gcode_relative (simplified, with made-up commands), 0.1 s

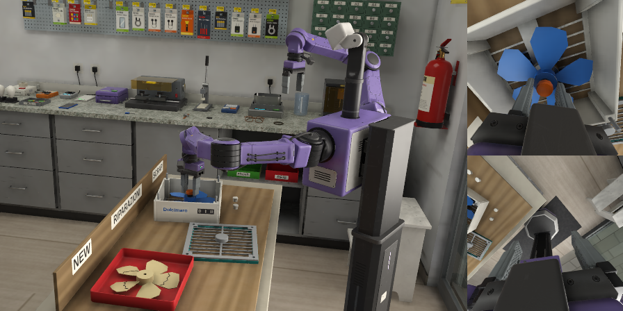R 408 -119 450, 0 0 -100, 0 -100 0, 94. L 506 379 92, 0 0 -100, -98 -19 0, 41. Base. Camera -708 1564 787, 62 -73 -31, -75 -66 5

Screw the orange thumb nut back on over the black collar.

T2 G91 G1 X0.3 Y-0.2 Z-0.4 A0.0 B-0.1 C11.2 S41.3
